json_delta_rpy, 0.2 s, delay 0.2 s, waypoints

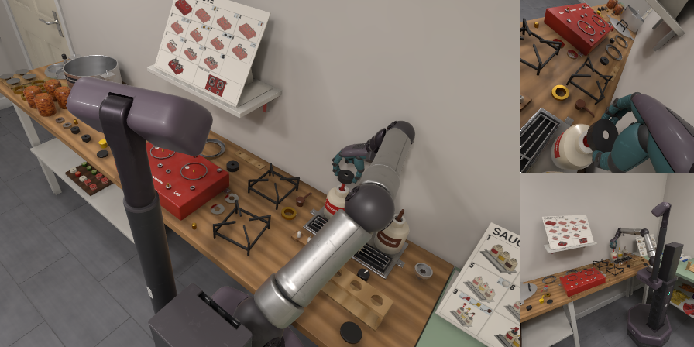R 631 99 193, 0 0 -100, 0 100 0, 46, tips 14 16 124, 24 76 125, 6 77 125, -10 43 56, -22 42 51. Base. Camera -252 -216 942, 61 46 -65, 64 -77 5

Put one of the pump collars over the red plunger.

{"arm": {"position": {"x": -0.2, "y": -0.9, "z": -9.6}, "grip": 0.33, "thumb": {"thumb_x": 1.1, "thumb_y": 12.2, "thumb_z": -1.8}, "index": {"index_x": -0.7, "index_y": -6.0, "index_z": -0.8}, "middle": {"middle_x": 0.0, "middle_y": -6.2, "middle_z": -1.3}, "ring": {"ring_x": -0.2, "ring_y": 0.3, "ring_z": -0.2}, "little": {"little_x": 0.4, "little_y": 0.0, "little_z": 0.0}}, "base": {"forward": 0.0, "left": -0.6, "turn_left": 0.0}}
